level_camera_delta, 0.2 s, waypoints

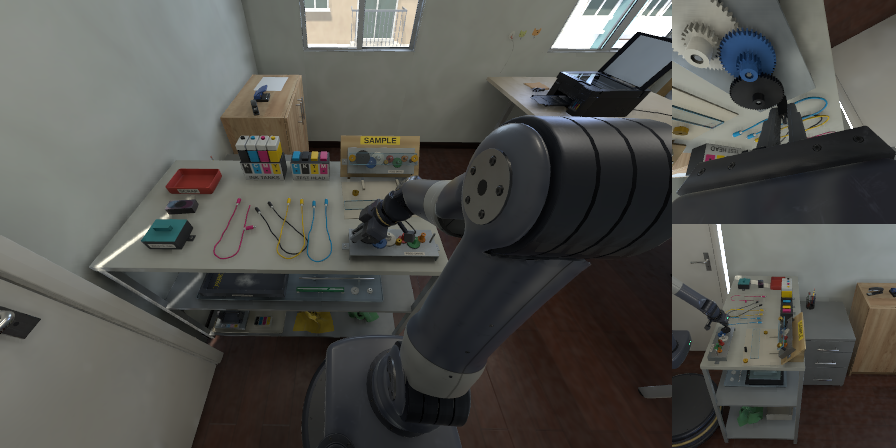R 59 531 403, -52 84 14, -26 1 -97, 13. Base. Head 0 50. Camera 594, 0 77 64, 100 0 0

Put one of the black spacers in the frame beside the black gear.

R501503501500500500487 B500500500
